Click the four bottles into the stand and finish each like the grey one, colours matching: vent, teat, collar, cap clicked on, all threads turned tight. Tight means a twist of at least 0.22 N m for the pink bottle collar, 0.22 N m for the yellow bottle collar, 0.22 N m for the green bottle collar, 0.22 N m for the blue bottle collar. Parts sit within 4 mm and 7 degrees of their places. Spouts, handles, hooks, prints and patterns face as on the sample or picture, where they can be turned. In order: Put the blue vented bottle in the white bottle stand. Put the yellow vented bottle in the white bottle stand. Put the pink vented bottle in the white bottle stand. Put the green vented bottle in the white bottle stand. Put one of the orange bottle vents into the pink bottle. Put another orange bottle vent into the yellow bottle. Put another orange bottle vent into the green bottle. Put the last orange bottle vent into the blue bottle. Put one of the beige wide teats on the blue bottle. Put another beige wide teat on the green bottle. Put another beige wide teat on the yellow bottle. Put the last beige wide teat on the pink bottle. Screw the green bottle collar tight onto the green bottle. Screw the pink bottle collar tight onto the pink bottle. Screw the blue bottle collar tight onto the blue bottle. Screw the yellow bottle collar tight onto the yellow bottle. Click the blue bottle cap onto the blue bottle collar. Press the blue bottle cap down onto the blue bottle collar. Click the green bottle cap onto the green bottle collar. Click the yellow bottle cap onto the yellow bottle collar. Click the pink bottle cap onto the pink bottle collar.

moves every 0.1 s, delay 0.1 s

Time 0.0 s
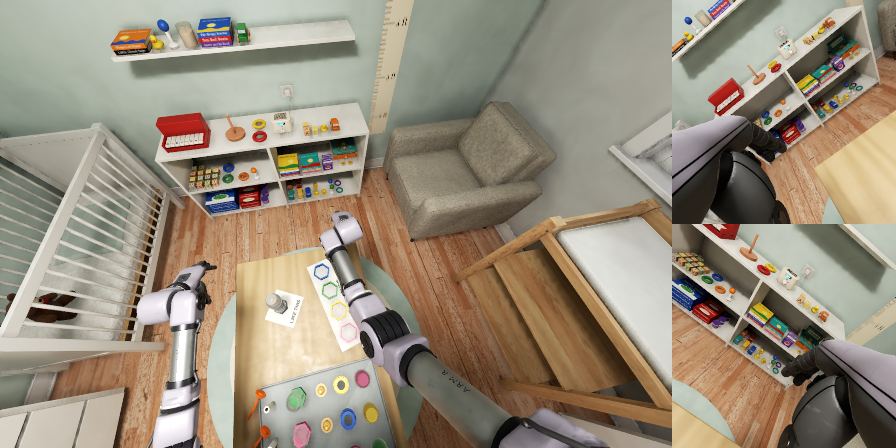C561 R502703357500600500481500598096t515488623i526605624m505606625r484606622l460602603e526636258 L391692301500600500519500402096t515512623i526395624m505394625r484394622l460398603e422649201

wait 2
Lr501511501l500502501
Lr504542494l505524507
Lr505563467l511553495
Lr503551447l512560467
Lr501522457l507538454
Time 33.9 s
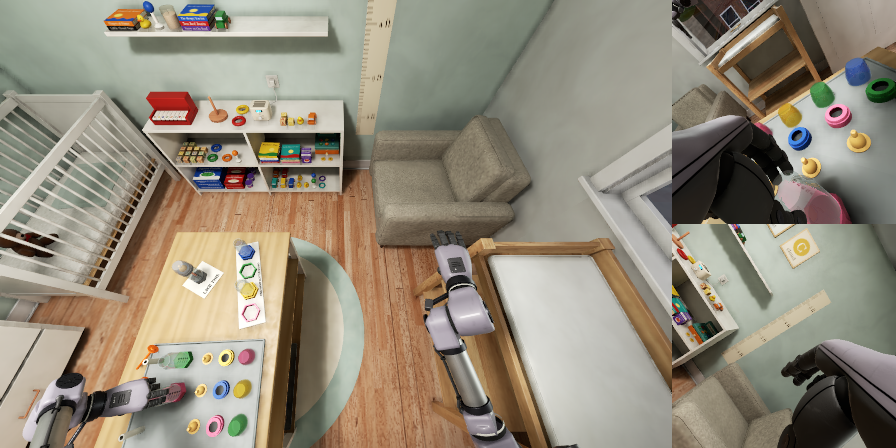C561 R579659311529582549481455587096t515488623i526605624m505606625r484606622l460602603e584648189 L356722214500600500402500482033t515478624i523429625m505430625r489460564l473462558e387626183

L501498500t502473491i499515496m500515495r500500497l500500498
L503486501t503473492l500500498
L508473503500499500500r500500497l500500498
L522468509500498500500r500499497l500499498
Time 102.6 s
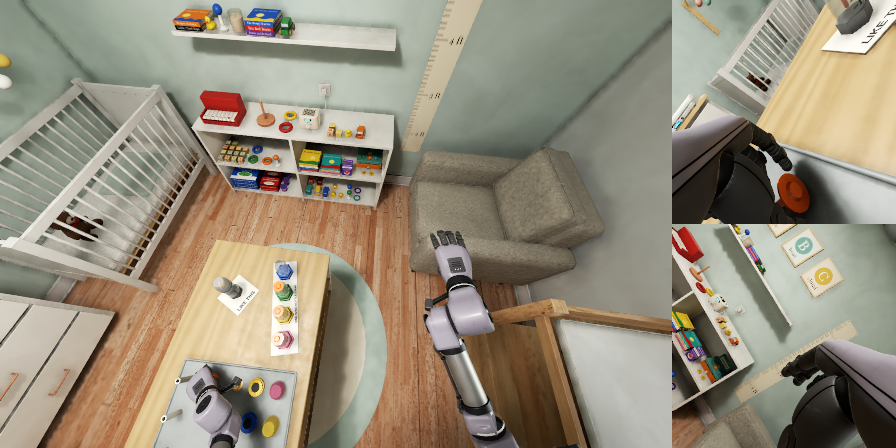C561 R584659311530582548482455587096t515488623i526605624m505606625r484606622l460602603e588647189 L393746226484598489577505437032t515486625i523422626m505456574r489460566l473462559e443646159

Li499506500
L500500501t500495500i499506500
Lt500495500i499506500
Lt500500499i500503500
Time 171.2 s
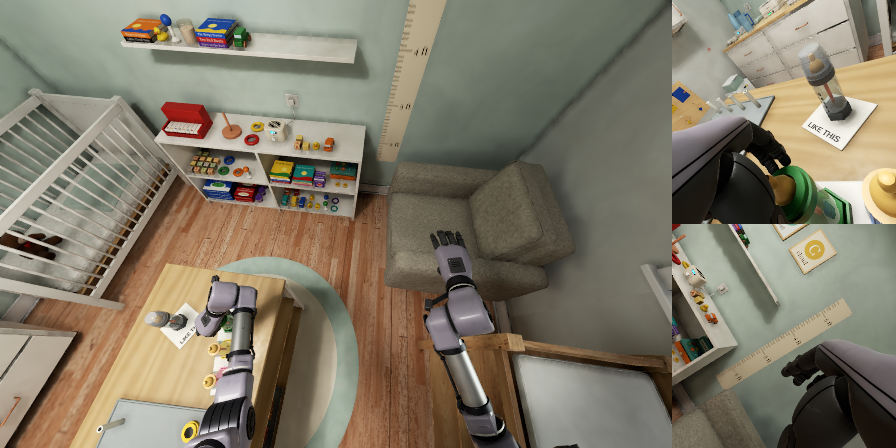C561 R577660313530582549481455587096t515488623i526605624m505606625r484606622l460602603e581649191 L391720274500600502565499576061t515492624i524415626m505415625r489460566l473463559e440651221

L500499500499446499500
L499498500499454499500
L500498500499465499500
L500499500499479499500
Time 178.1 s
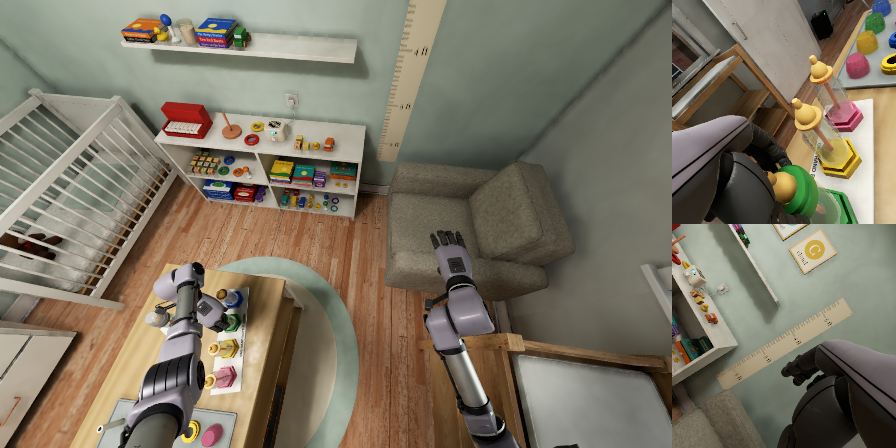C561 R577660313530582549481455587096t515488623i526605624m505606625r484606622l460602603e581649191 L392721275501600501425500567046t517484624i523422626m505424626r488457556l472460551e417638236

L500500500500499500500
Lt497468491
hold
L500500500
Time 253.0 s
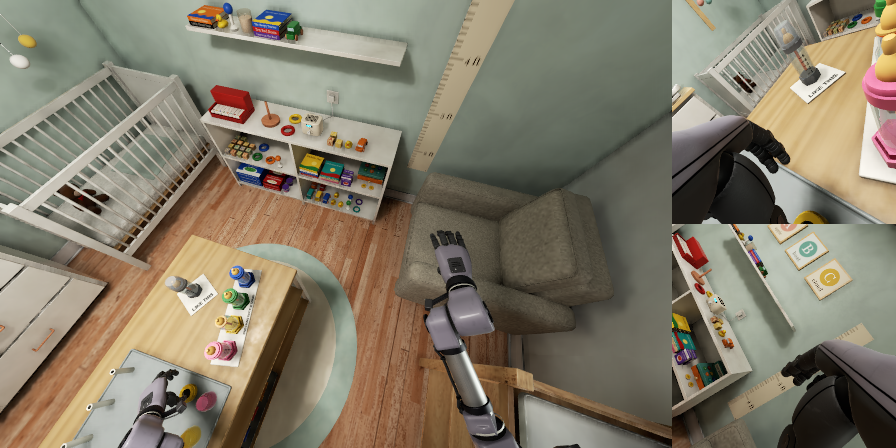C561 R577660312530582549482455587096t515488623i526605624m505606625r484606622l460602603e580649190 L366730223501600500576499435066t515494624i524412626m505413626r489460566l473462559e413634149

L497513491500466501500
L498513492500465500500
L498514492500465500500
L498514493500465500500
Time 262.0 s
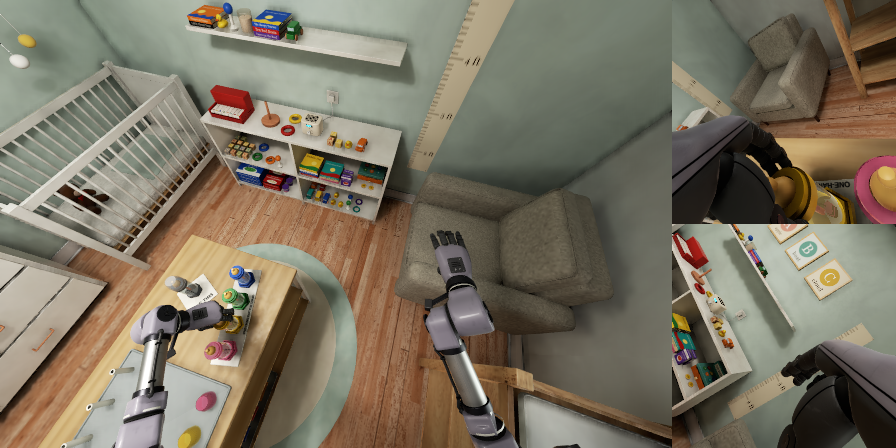C561 R577660312530582549482455587096t515488623i526605624m505606625r484606622l460602603e580649190 L394720273498600502405499468049t516487624i523422626m505423625r489459563l473462557e406645198

L500500500498552500500
L500499500498553500500
L500499500498554501500
L500499500498551501500
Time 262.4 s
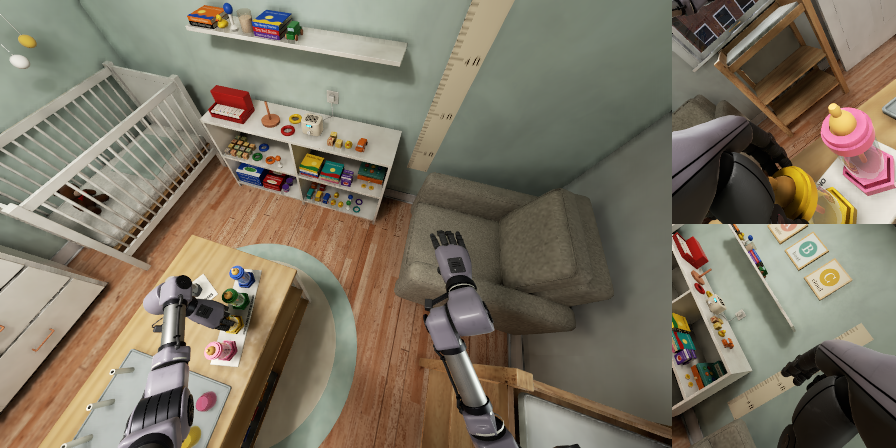C561 R577660313530582549482455587096t515488623i526605624m505606625r484606622l460602603e580649190 L394720272499600503410498543049t516487624i523422626m505423625r489459563l473462557e412644221

L501499501498543501500
L501499501499533501500
L501499500499518501500
hold
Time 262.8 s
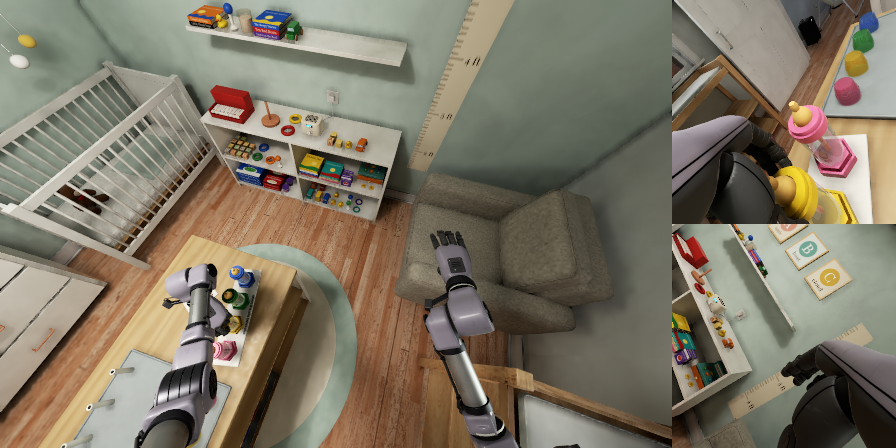C561 R577660312530582549482455587096t515488623i526605624m505606625r484606622l460602603e580649190 L394720272500600502448498585049t516487624i523422626m505423625r489459563l473462557e423643232

hold
Lt499498500
Lt500499500i500501500m500501500
Lt500501500i500499500m500499500
hold
Lt500501500i500498500m500498500
Lt500501500
Lt500503500i500497500m500497500
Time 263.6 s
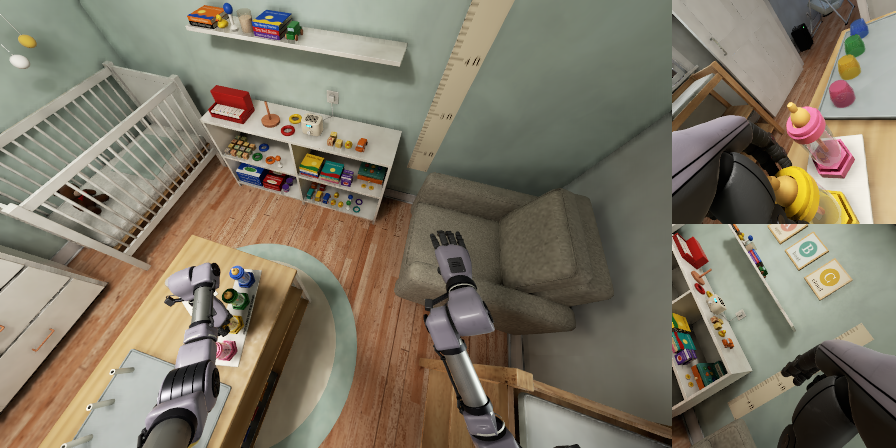C561 R577660313530582549482455587096t515488623i526605624m505606625r484606622l460602603e580649190 L394720273499600501448498585053t516489624i523421626m505421625r489459563l473462557e423643233

Lt499504500i501494500m500494500r500500501l500500501
Lt499503500r500501502l500500502
Lt499500500i500497500
hold
Lr500500501l500501501
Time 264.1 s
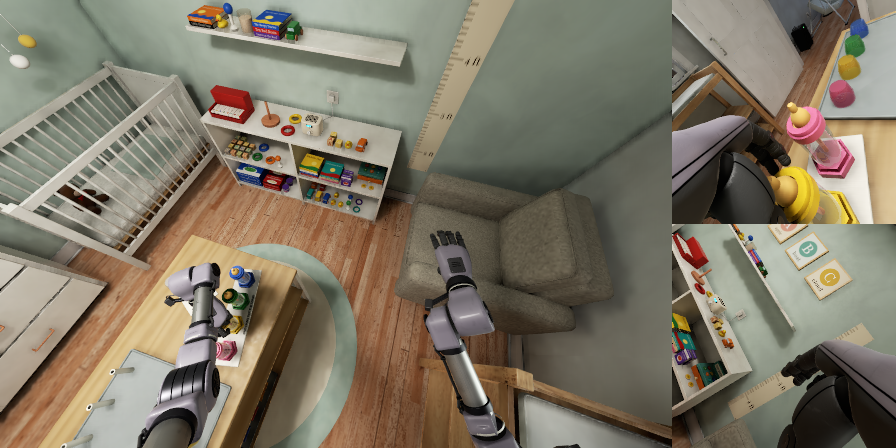C561 R577660312530582549482455587096t515488623i526605624m505606625r484606622l460602603e580649190 L394720272499600501448498585061t515492624i524415626m505415625r489460565l473462559e423643232

L499500500500498500500
L499500500500488500500
L500500500500475499500
L500500500501461499500
L499500500501450499500
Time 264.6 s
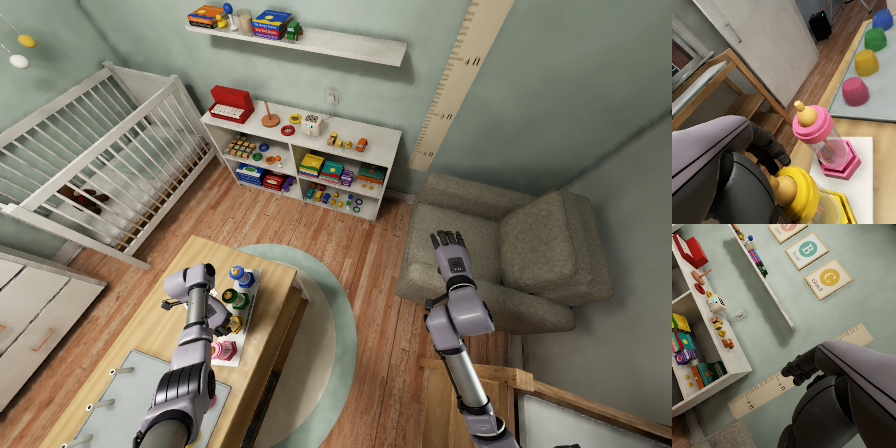C561 R577660313530582549482455587096t515488623i526605624m505606625r484606622l460602603e580649190 L394720273499600501428498570061t515491624i524415626m505415625r489460566l473463559e417643229

L499500499500445498500
L500500500501444498500
L501500500501444498500
L501500499501445498500
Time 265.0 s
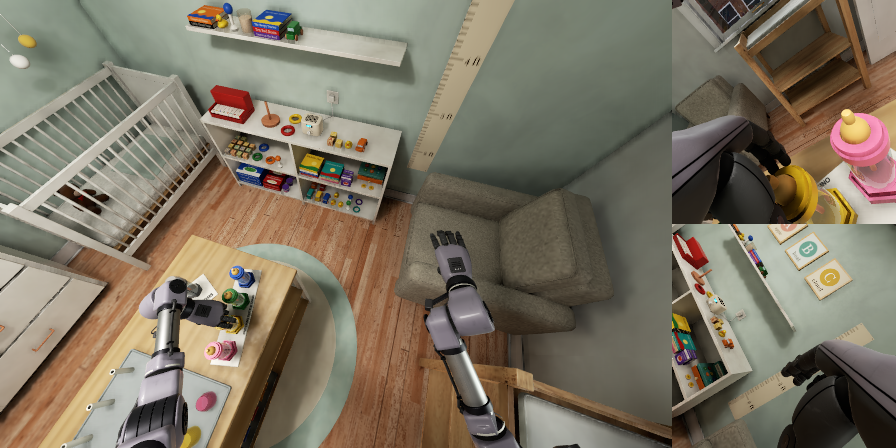C561 R577660313530582549482455587096t515488623i526605624m505606625r484606622l460602603e581649190 L394720273499600501400499497061t515491624i524415626m505415625r489460566l473463559e407644208

L500500499502445498500
L501500499502445498500
L501500499502444499500
L501500500501444499500
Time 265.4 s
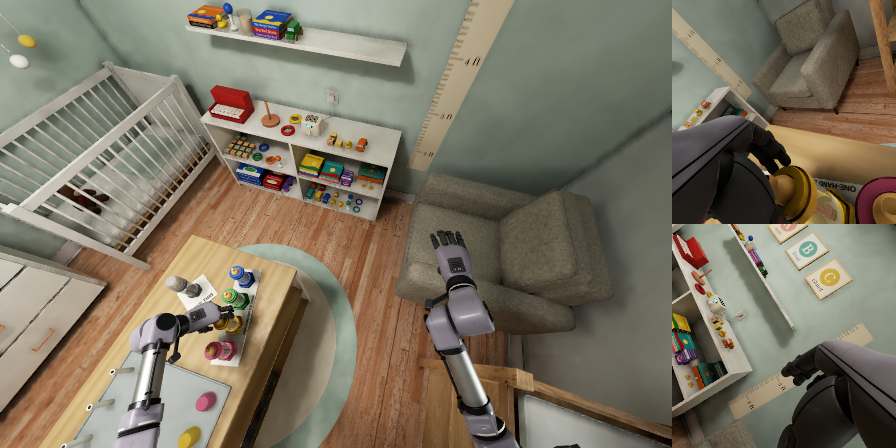C561 R577660312530582548482455587096t515488623i526605624m505606625r484606622l460602603e581649190 L394720272500600501426500433061t515491624i524415626m505415625r489460566l473463559e405644190

L501500500502446499500
L501500501502446499500
L501500500501447500500
L501499501501447500500
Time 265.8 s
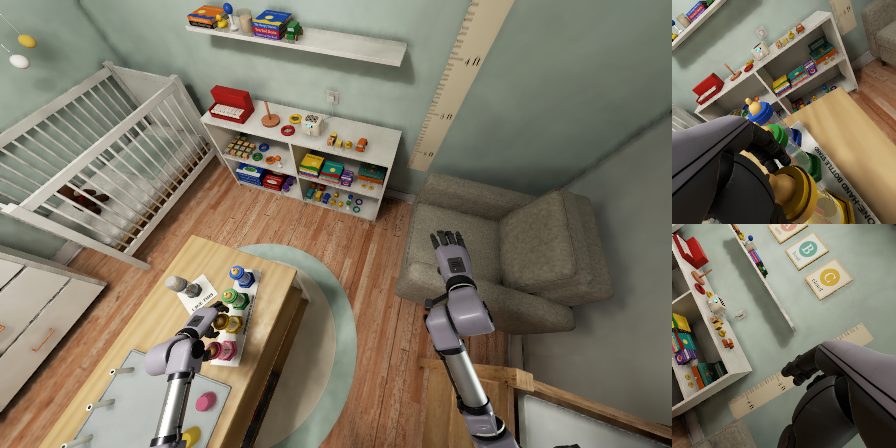C561 R577660312530582548482455587096t515488623i526605624m505606625r484606622l460602603e580649190 L394720272501600501507501400061t515491624i524415626m505415625r489460566l473463559e423650175

L502500501501446501500
L502501501500446501500
L501500501500445500500
L500499501500444500500
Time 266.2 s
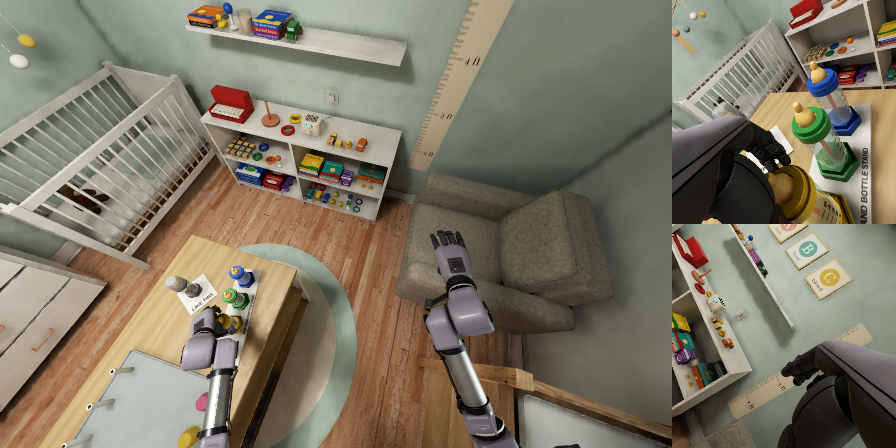C561 R577660312530582549482455587096t515488623i526605624m505606625r484606622l460602603e580649190 L394720273501600502569501427061t515491624i524415626m505415625r489460566l473463559e437653179

L500500501500444500500
L500500501500444500500
L500500500499445500500
L501499500499445500500
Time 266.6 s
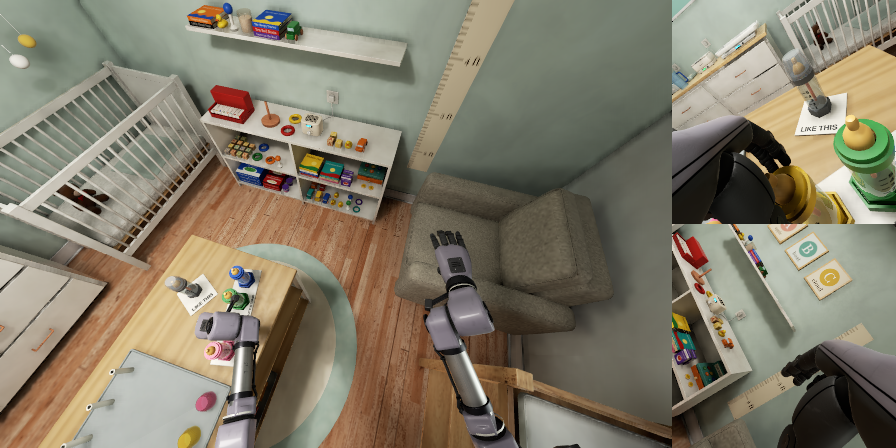C561 R577660312530582549482455587096t515488623i526605624m505606625r484606622l460602603e580649190 L394720273500600504599499511061t515491624i524415626m505415625r489460566l473463559e446655201

L501499501499445499500
L500499501499444499500
L500499501499444499500
L500499500499446498500
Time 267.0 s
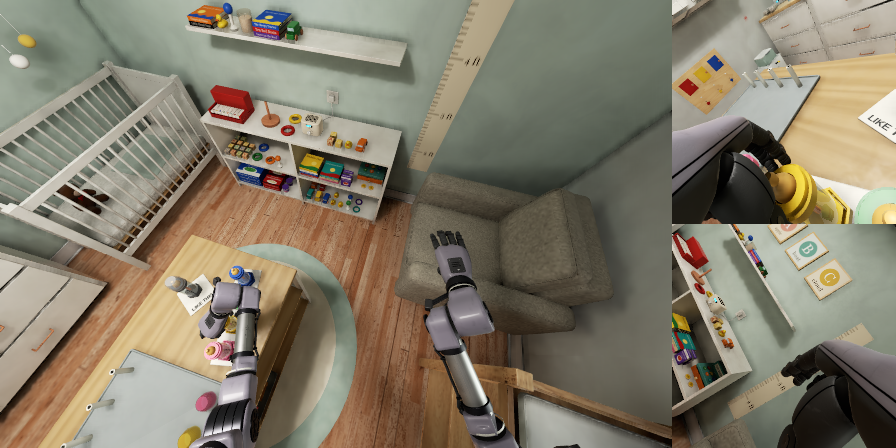C561 R577660313530582549482455587096t515488623i526605624m505606625r484606622l460602603e580649190 L394720273499600504568498574061t515491624i524415626m505415625r489460566l473463559e443652217

L500499500499452498500
L500498500499463499500
L501499499499478499500
hold
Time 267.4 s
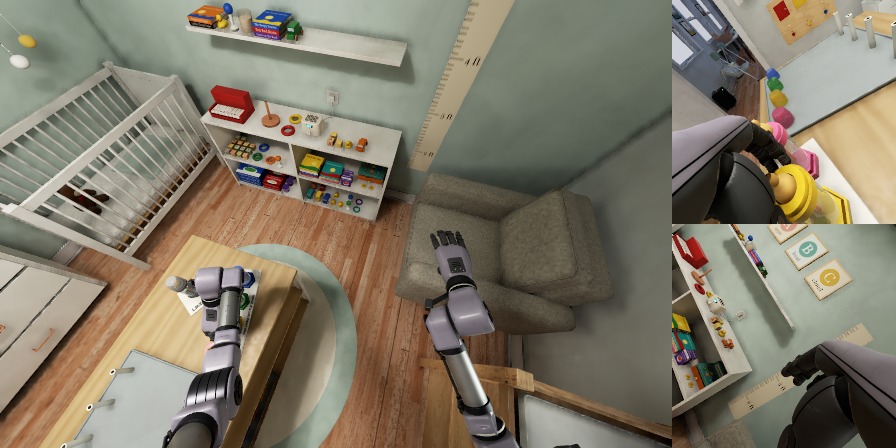C561 R577660313530582549482455587096t515488623i526605624m505606625r484606622l460602603e580649190 L394720273498600502502498600061t515491624i524415626m505415625r489460566l473463559e432646231

hold
Lt500498500m500501500
Lt500495500i500504500m500505500
Lt500495500
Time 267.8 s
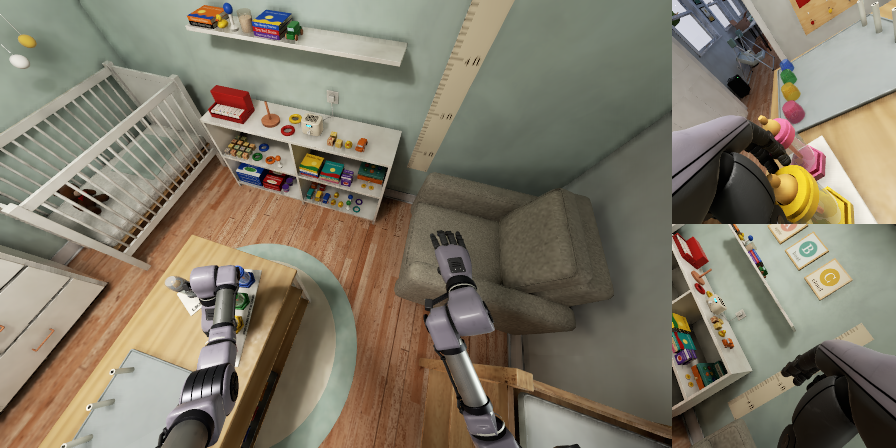C561 R577660313530582549482455587096t515488623i526605624m505606625r484606622l460602603e580649190 L394720273499600502499498600058t515490624i524416626m505417625r489460566l473463559e432646231

Lt500495500i500504500m500505500
Lt500496500i500505500m500505500
Lt500501500i500505500m500505500
Li500502500m500500499
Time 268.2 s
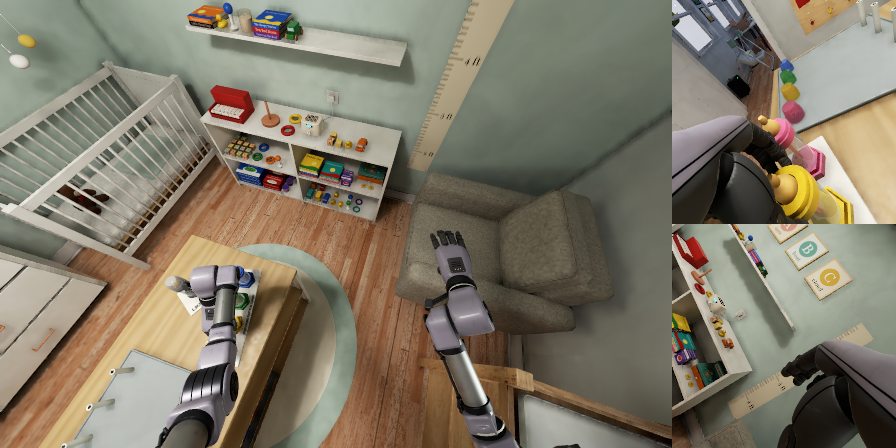C561 R577660313530582549482455587096t515488623i526605624m505606625r484606622l460602603e580649190 L394720273499600502499498600050t515487624i523420626m505421626r489460566l473463559e432646231

Lt500497500m500501500r500500499l500500499
L500500501r500500498l500499498
L500500501500508500500m500502500
L500501500499520500500i500502500r500500498
L500501500499533501500l500500499
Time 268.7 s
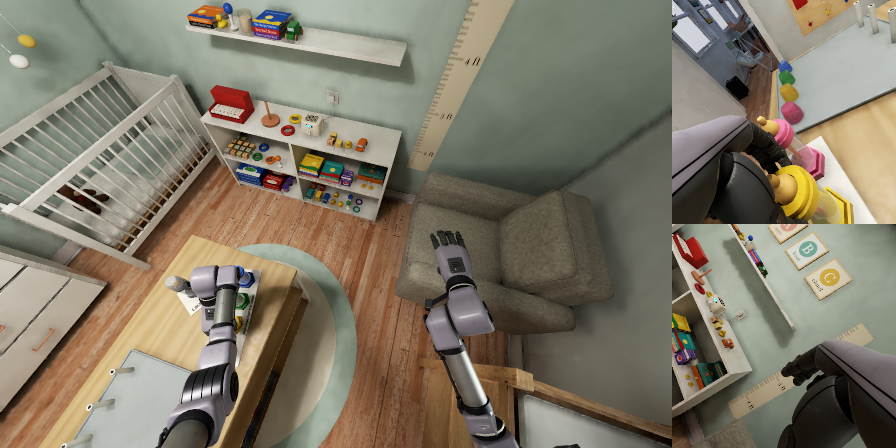C561 R577660313530582549482455587096t515488623i526605624m505606625r484606622l460602603e580649190 L394720273499600502503498600050t515486624i523420626m505421626r489460564l473462558e433646231

L500501500500544501500
L500501500500549501500
L500501500499550502500
L500501500499550502500
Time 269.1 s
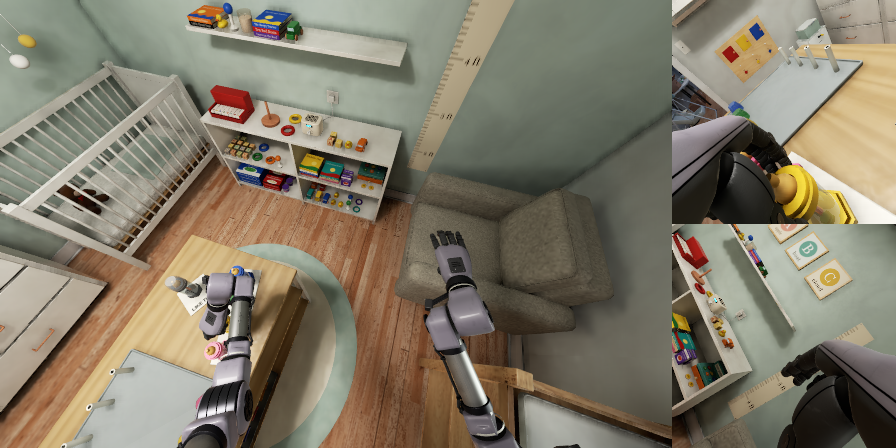C561 R577660312530582548482455587096t515488623i526605624m505606625r484606622l460602603e580649190 L394720273499600501565499576050t515486624i523421626m505422625r489460563l473462557e443653217

L500501500500549501500
L500501500500550501500
L500501500500551501500
L500501500500549501500
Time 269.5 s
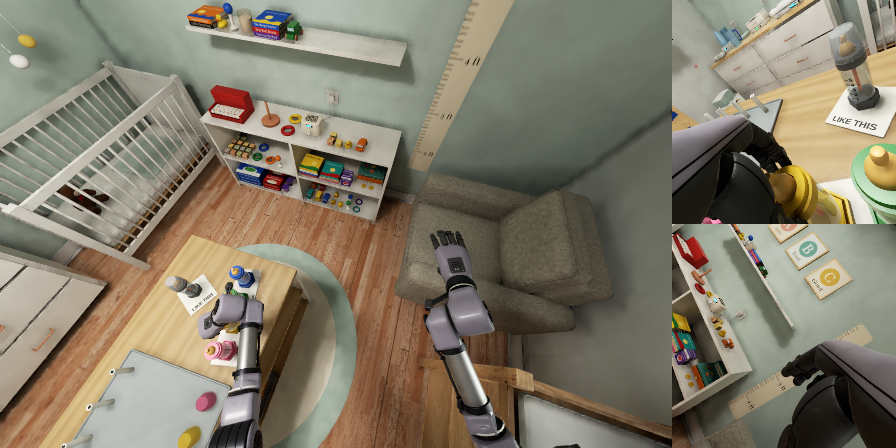C561 R577660312530582548482455587096t515488623i526605624m505606625r484606622l460602603e580649190 L394720273499600500599501513050t515486624i523421626m505422625r489460563l473462557e447656198

L500500500500549501500
L500500500500550501500
L499500500500551501500
L499501500500549500500
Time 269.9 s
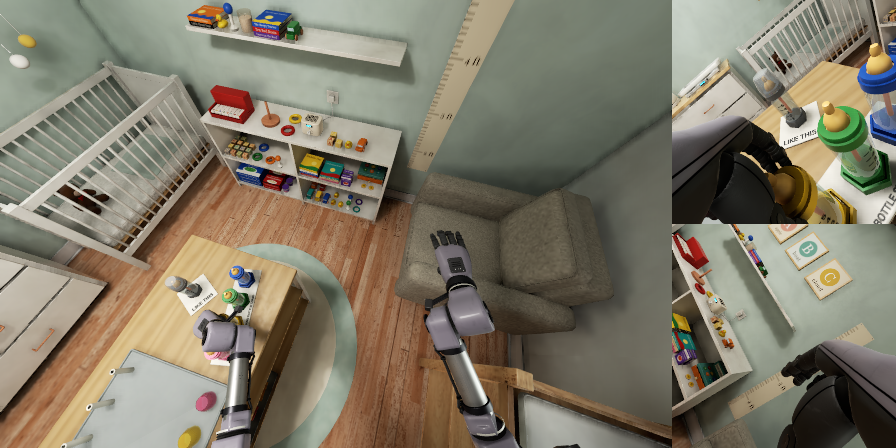C561 R577660312530582548482455587096t515488623i526605624m505606625r484606622l460602603e580649190 L394720272498600500583502444050t515486624i523421626m505422625r489460563l473462557e441654182

L499501500500550500500
L499500500500550500500
L500500501500549500500
L500500501500550500500
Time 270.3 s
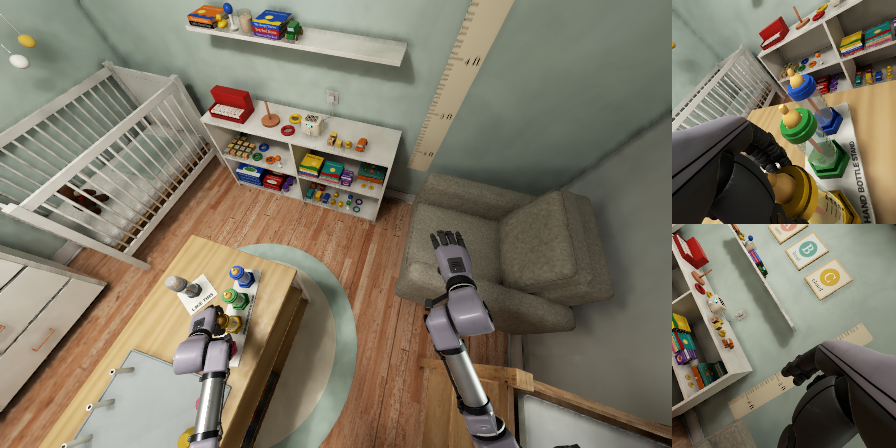C561 R577660312530582549482455587096t515488623i526605624m505606625r484606622l460602603e580649190 L393721273497600501524502403050t515487625i523421626m505422625r489460563l473462557e425650175

L500500501499550500500
L500500501499550500500
L500500501499550500500
L500500501499551500500
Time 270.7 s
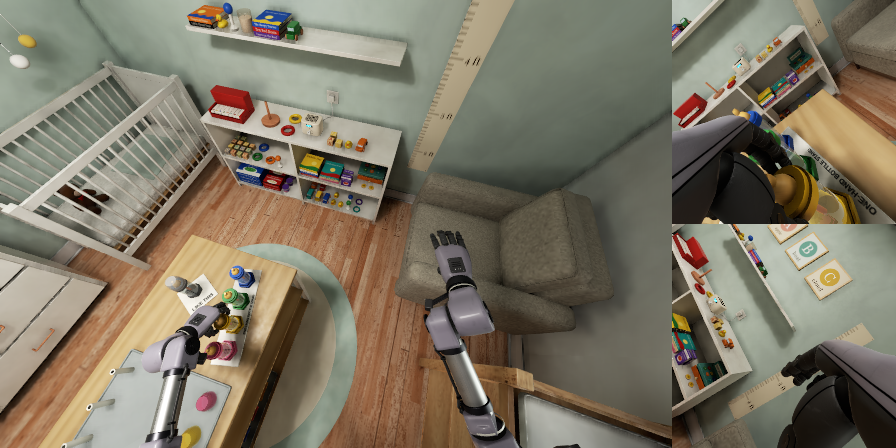C561 R577660312530582549482455587096t515488623i526605624m505606625r484606622l460602603e580649190 L393721273497600503453501411049t515487625i523421626m505423625r489460563l473462557e409645183

L500500500498550500500
L501499500498550500500
L501500500498550500500
L501500500497551500500
